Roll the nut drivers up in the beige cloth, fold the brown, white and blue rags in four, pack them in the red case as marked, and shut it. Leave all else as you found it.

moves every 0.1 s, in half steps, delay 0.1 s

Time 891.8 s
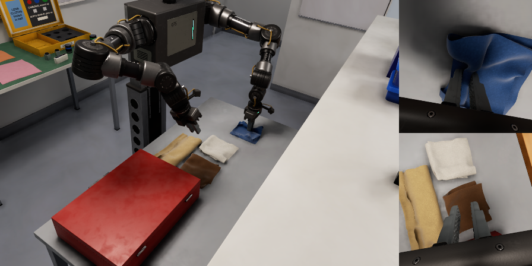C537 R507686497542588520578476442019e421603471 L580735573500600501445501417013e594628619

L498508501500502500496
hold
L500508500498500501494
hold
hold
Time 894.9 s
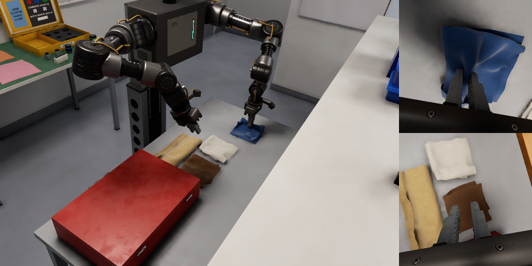C537 R507686497542588520578476442019e421603471 L579727572500600500444500417010e595623620

L504520505
L504522505499500498500
L502520503
L501516504
L501512502
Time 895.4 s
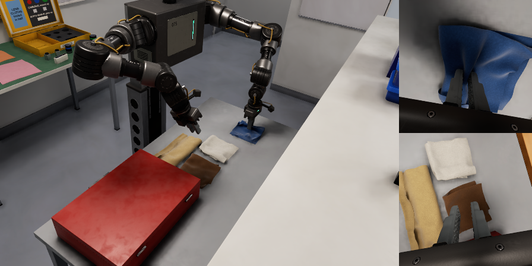C537 R507686497542588520578476442019e421603471 L580732573500600500444500417010e595627620

L501512502
hold
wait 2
L500506503
L500504503
hold
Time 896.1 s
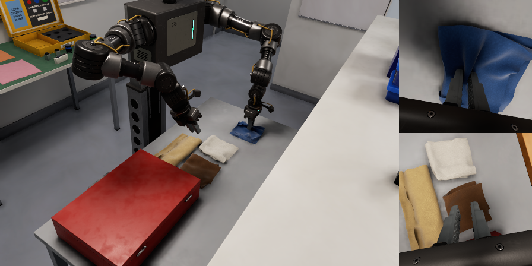C537 R507686497542588520578476442019e421603471 L580733573500600500444500417010e595627620

L501504502500502500510
L501504502500502500507
hold
L500502500
L500502500500500500506
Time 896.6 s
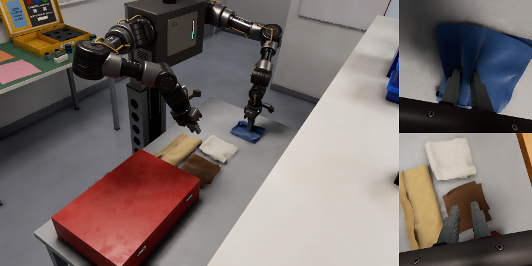C537 R508686497542588520578476442019e421603471 L580733573500600500444500417018e595627621

hold
L501502502
L501502502
L501504502500500500506
hold
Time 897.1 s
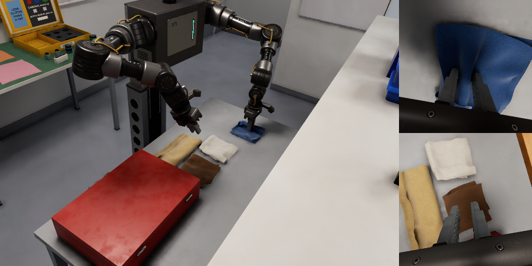C537 R508686497542588520578476442019e421603471 L580734574500600500444500417029e595628621

L498504501500500500506
L500502503
L501502502500500500506
hold
L501504502500500500506
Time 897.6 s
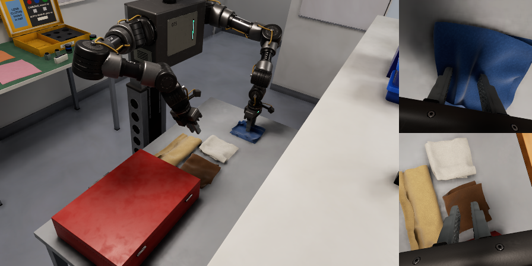C537 R507686497542588520578476442019e421603471 L580734574500600500444500417042e595628621

hold
L501502502500500500506
L501502502
L501502502500500500506
L501502502
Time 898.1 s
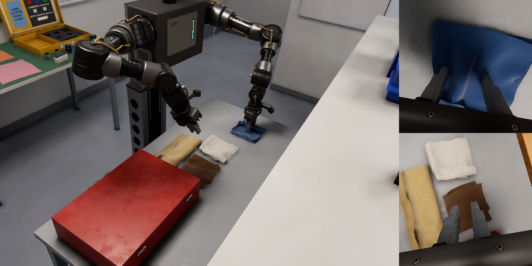C537 R507686497542588520578476442019e421603471 L581735574500600500444500417059e595628621

L501504502500500500507
L501504502
L501502502
hold
L501504502
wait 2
L501486502
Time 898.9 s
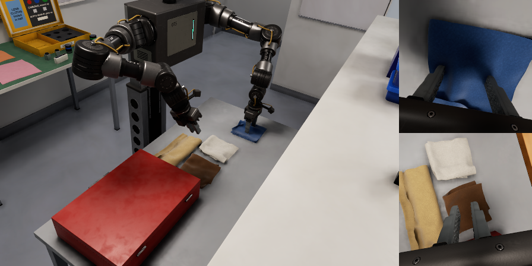C537 R507686497542588520578476442019e421603471 L581735574500600500444500417066e595628621

L501472502498500501500
L500456500
L500446500
L500440500
L500444500500498500500
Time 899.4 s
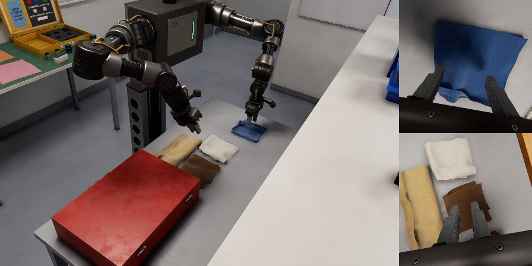C537 R508686497542588520578476442019e421603471 L581725574500600499444500417066e597623623

L500454500
L501466502
L501480502
hold
hold
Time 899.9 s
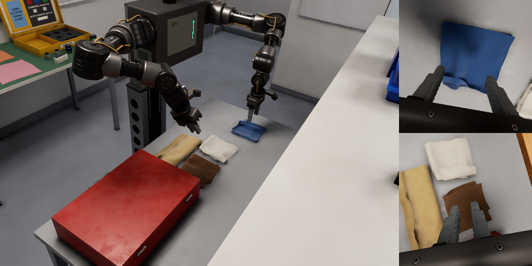C537 R508686497542588520578476442019e421603471 L581716575500600499444500417066e598616624

hold
L507504500500516500500
L516508501500530500500
L525512504500536500500
L529514506500536500503
L534516505500536500500
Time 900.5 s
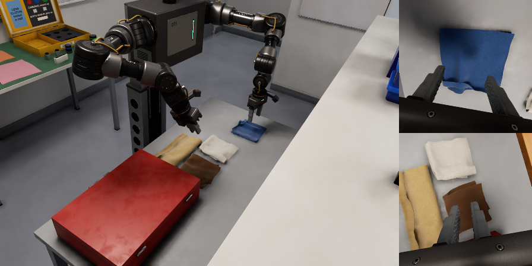C537 R507686497542588520578476442019e421603471 L584718575500600500431500427066e598616625

L535518504500538500500e502498499
L538518504500538500500e500496497
L537516502500538500500
L534514505500536500500
L528514504500536500503
